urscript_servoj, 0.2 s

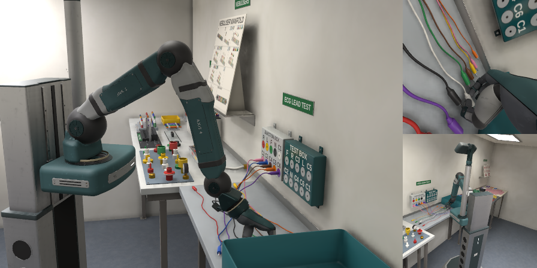R joints 5 49 117 -29 -35, 592 -56 -1, 15 -36 -92, 93 37 0, 0, tips 18 35 106, 19 57 108, 6 43 71. Torso joints 673. Base. Camera 652 -1091 575, -21 95 -22, 98 22 0
servoj([0.0923, 0.8531, 2.0424, -0.5000, -0.6035])
rq_move(254)
set_thumb([0.018, 0.035, 0.106])
set_index([0.019, 0.057, 0.108])
set_middle([0.006, 0.043, 0.071])
set_torso([0.673])
set_base([0.000, 0.000, 0.0000])

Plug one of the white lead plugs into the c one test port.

servoj([0.0902, 0.8069, 2.0574, -0.4606, -0.6228])
rq_move(255)
set_thumb([0.018, 0.044, 0.101])
set_index([0.020, 0.047, 0.102])
set_middle([0.006, 0.043, 0.068])
